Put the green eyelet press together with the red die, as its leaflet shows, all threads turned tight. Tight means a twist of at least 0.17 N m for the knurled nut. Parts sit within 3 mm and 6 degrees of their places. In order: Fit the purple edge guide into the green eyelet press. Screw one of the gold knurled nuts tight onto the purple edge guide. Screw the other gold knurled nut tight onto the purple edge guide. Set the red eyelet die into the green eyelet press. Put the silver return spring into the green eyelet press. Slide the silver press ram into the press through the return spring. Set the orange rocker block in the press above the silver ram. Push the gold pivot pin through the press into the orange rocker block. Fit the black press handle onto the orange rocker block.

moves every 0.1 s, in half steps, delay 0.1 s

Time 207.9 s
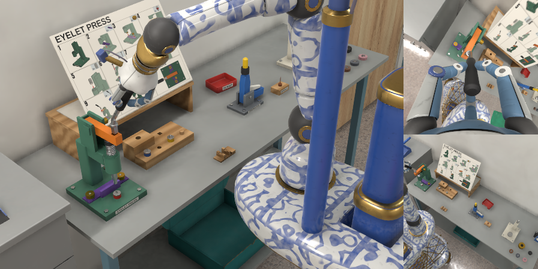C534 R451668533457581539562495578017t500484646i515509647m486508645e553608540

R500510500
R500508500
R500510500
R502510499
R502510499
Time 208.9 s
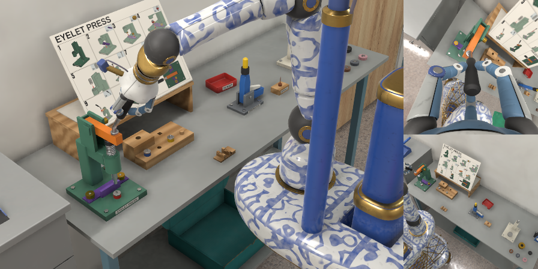C534 R451674533457581539562495578017t500484646i515509647m486508645e552609540

hold
hold
R500500500t500511494i484490491m514491492
Rt500501500i499500500m501500500
Rt500499500i501500500m499501500
Rt500499500i501501500m499501500
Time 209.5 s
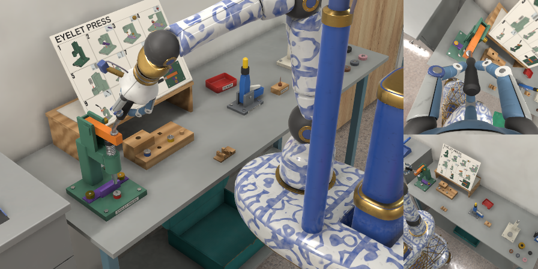C534 R451674533457581539562495578019t500483646i516509647m485509646e552609540

Rt500498499i501501499m499501499
Rt500498499i502501499m498501499
Rt500491500i508504499m492505500
Rt500486501i512507500m486508501
Rt500483501i514508500m485509501
Rm490505500
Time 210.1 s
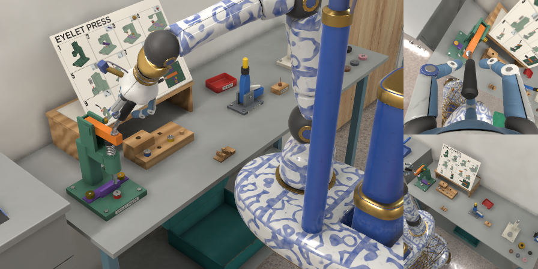C534 R451674533457581539562495578043t500471646i525515646m474515646e552609540

Rm495502500
hold
R504496499
R507488495
R515474488
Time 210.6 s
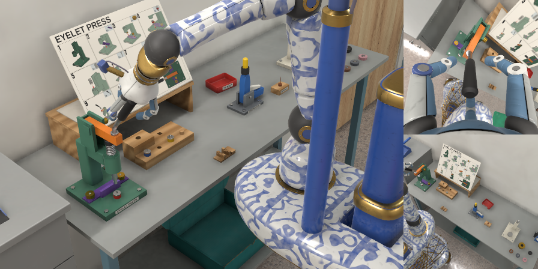C534 R451674533457581539562495578059t500462647i533519646m467518646e552609540

R521460480
R529448473
R532440470
R534436469
R536432468
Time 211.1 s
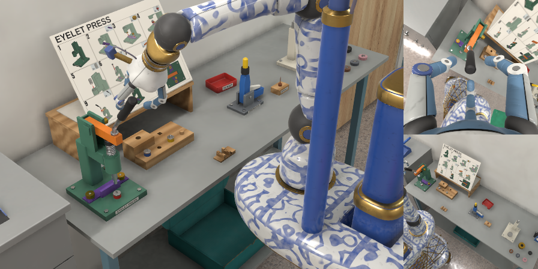C534 R458661527457581539562495578060t500462647i533519646m467518646e557608538

R532440472
R523458481
R511478490
R505490496
hold
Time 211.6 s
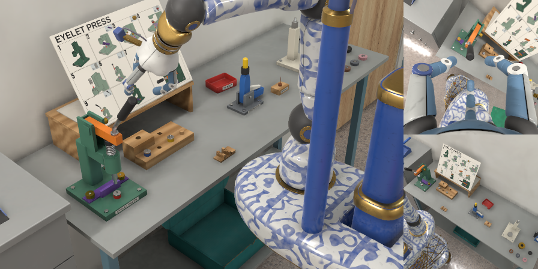C534 R464650521457581539562495578060t500462647i533519646m467518646e561608537

R500500500
hold
hold
hold
hold
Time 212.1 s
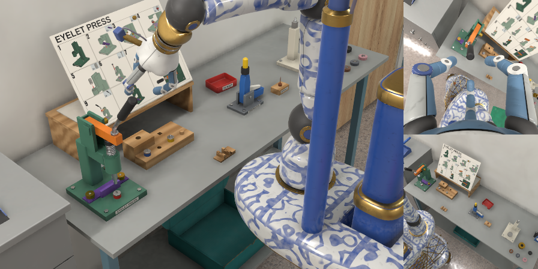C534 R464650521457581539562495578060t500462647i533519646m467518646e561608537

hold
hold
hold
hold
hold
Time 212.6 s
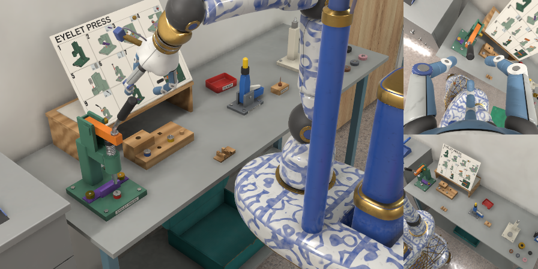C534 R464650521457581540562495578060t500462647i533519646m467518646e561608537

done
